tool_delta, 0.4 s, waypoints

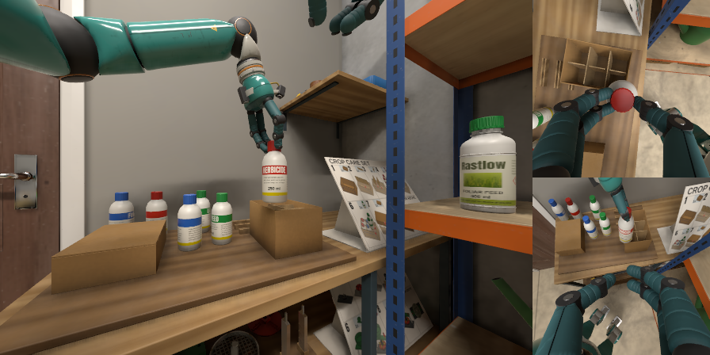R 71 -176 188, -20 78 60, 95 0 31, 15, tips 0 -16 145, 12 16 147, -12 16 147. L 14 -77 415, 29 95 14, 50 -3 -87, 23, tips 0 23 145, 12 -19 147, -12 -15 146. Base. Head 23 0. Camera 197, 0 0 100, 100 0 0

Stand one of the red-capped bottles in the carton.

R500500500500500500501t500500500i500500500m500500500 L594499532502501496485t500490497i500509497m500507498 B500500500
